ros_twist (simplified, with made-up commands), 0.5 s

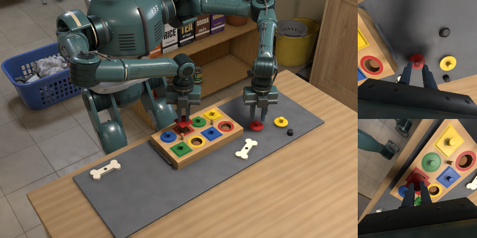R 412 -25 99, 0 0 -100, 61 79 -1, 15. L 524 214 58, 0 0 -100, 54 84 0, 27. Base. Camera 1353 -683 1073, -63 43 -65, 57 82 -2

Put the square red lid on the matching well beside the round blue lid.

right_twist: {linear: {x: -0.002, y: 0.000, z: -0.021}, angular: {x: 0.00, y: -0.01, z: -0.01}}
right_gripper: {position: 0.007}
left_twist: {linear: {x: 0.000, y: 0.000, z: 0.000}, angular: {x: 0.00, y: 0.00, z: 0.00}}
left_gripper: {position: 0.027}
cmd_vel: {linear: {x: 0.000, y: 0.000}, angular: {z: 0.000}}
